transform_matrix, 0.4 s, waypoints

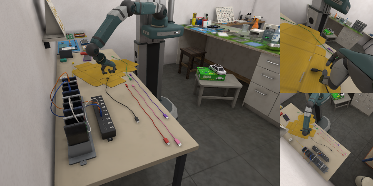R 262 -476 53, -25 -9 -96, -10 99 -6, 7, tips 18 32 107, 18 63 107, 6 44 73. Base. Camera 1353 -689 556, -79 32 -51, 38 93 0
matrix: -0.963 -0.098 -0.252 0.262 -0.079 0.993 -0.086 -0.476 0.259 -0.063 -0.964 0.053; gripper: 0.007; thumb: 0.018 0.032 0.107; index: 0.018 0.063 0.107; middle: 0.006 0.044 0.073
base: 0.000 0.000 0.000

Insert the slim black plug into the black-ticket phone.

matrix: -0.972 -0.119 -0.203 0.261 -0.092 0.986 -0.140 -0.475 0.216 -0.118 -0.969 0.049; gripper: 0.006; thumb: 0.018 0.031 0.107; index: 0.018 0.062 0.107; middle: 0.006 0.044 0.074
